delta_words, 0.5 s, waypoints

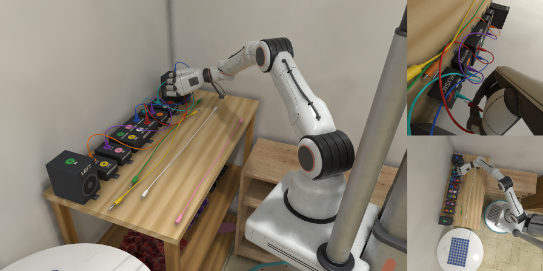R -160 668 1408, -71 37 60, -64 0 -76, 0, tips 24 53 155, 26 77 157, 9 64 88, -14 61 79, -31 60 72. Base. Camera 1620, 0 55 84, 100 -1 0

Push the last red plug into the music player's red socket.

R left 1 away 1 tipaway 0t501510495i502489494m500500500r500500500l501499500 B500500500
